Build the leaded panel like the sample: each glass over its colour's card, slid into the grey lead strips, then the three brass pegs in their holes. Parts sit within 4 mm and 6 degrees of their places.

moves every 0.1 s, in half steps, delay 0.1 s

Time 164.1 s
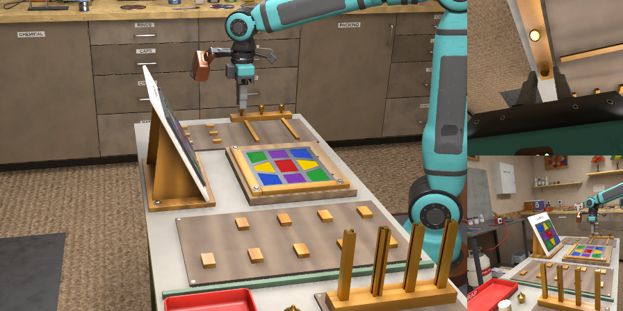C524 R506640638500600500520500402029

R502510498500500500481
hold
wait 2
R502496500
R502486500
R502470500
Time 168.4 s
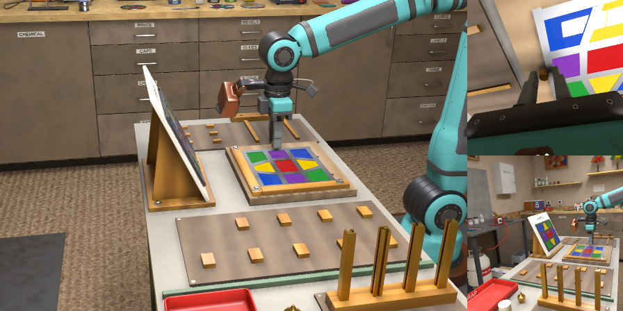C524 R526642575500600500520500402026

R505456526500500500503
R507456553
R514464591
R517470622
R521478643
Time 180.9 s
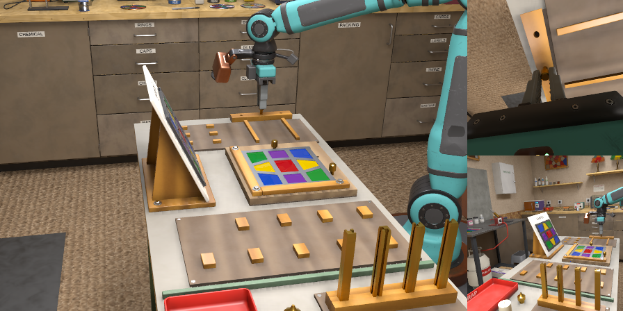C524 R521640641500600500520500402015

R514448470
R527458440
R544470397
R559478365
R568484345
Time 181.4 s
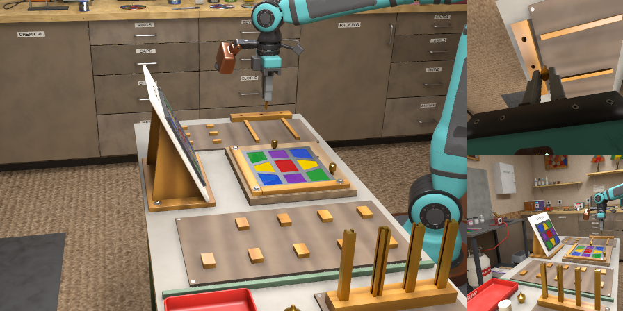C524 R524632634500600500520500402015

R571490337
R572494333
R572498333
R572500333
R572502335
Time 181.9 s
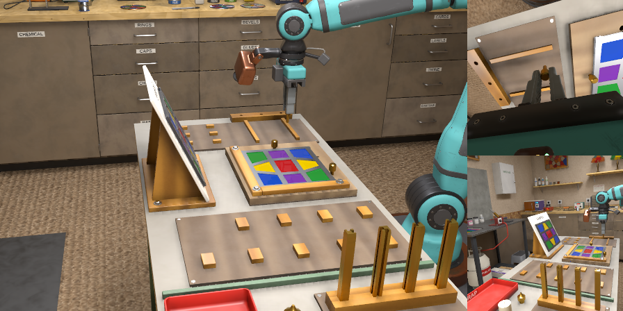C524 R538630600500600501520501402015

R570506341
R566508352
R554514379
R540516408
R524512444
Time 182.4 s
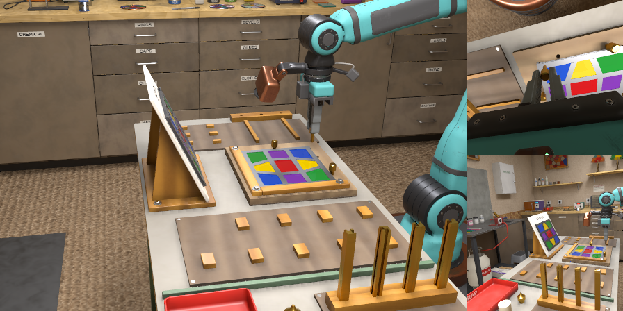C524 R550632572500600501521501402015

hold
hold
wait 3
R502498500
R502506500
R502520500
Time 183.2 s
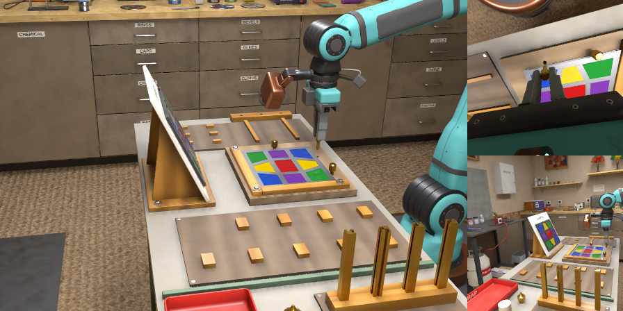C524 R552633567500600500520500402015

R502530500
R502532500
R502530500
R502530500
R502528502
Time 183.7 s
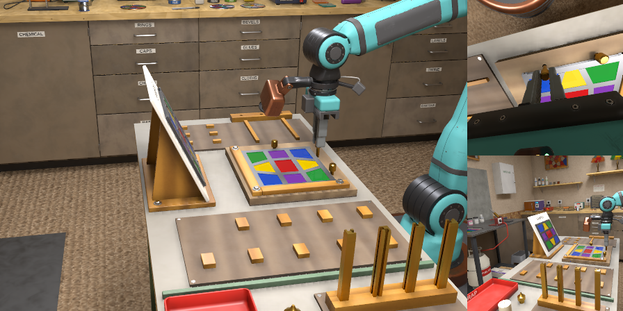C524 R552638566500600500520500402015

R502520500
R502508500500500502500
hold
hold
hold
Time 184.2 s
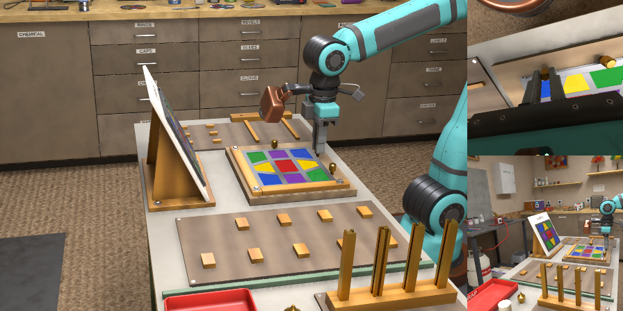C524 R552642567500600500520500402015

R502500500500500500511
hold
hold
hold
R502494500
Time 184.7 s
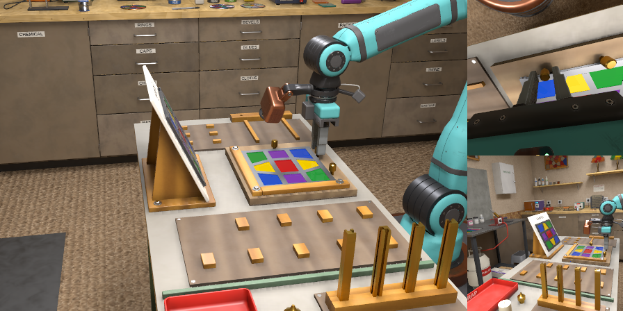C524 R552642567499600500520500402026

R502480500
R500462500500500500540
R498440500500500500540
R495422497500500500540
R486400491500500500540
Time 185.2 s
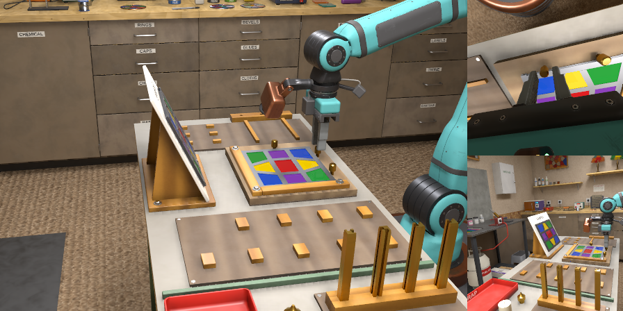C524 R552638566499600500520500402026

R475382485500500500540
R462378476500500500540
R455384470500500500533
R457406471
R462430474
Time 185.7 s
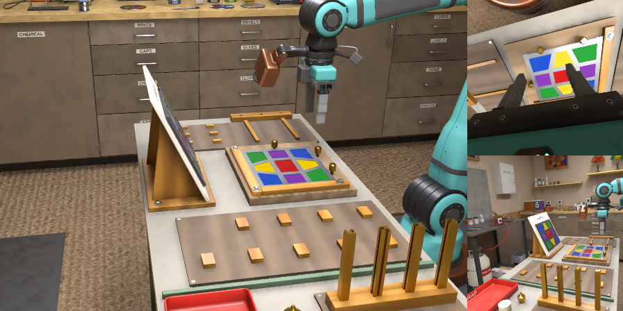C524 R547617563499600500520500402080

R477458485
R487478491
hold
hold
hold
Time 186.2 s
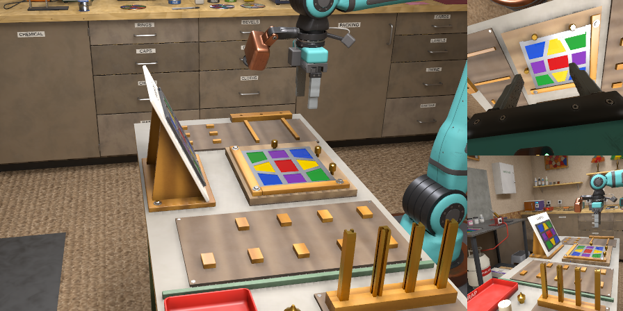C524 R542608560500600500520500402080

hold
hold
hold
R502498502
hold
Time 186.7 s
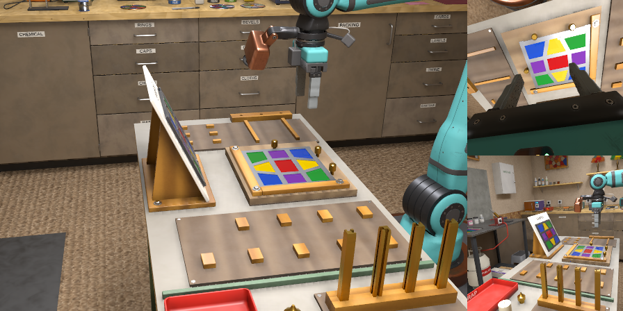C524 R542608560500600500520500402080

hold
R502498502
hold
hold
hold
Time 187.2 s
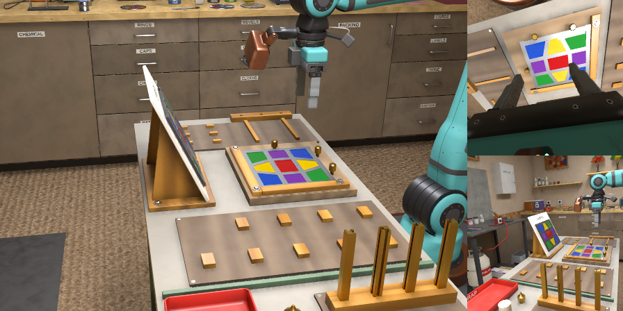C524 R542608560500600500520500402080

hold
hold
hold
hold
hold
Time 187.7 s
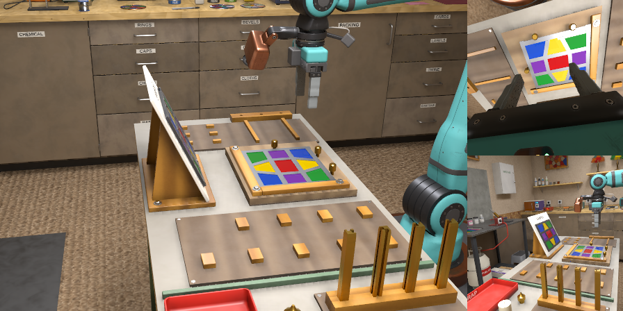C524 R542608560500600500520500402080

done
